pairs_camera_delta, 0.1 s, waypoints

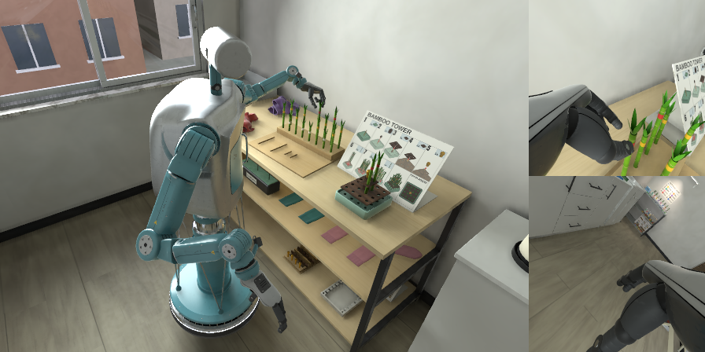R 7 374 900, -3 82 57, 72 41 -56, 96, tips 15 -12 123, 21 106 124, 4 106 125. L 283 -366 1695, 20 97 -15, -95 15 -26, 12, tips 15 -27 124, 15 -66 125, 7 -43 74. Base. Camera 879, 2 -82 -57

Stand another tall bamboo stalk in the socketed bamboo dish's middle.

R: position x=+0 y=+0 z=+0 rotation rx=+0.6 ry=+0.3 rz=-0.2 thumb thumb_x=+0 thumb_y=+0 thumb_z=+0 index index_x=+0 index_y=+0 index_z=+0 | L: position x=+3 y=+22 z=-4 rotation rx=-0.1 ry=+0.2 rz=+0.1 thumb thumb_x=+0 thumb_y=+0 thumb_z=+0 index index_x=+0 index_y=+0 index_z=+0 middle middle_x=+0 middle_y=+0 middle_z=+0 | base forward=+0 left=+0 turn_left=+0.0
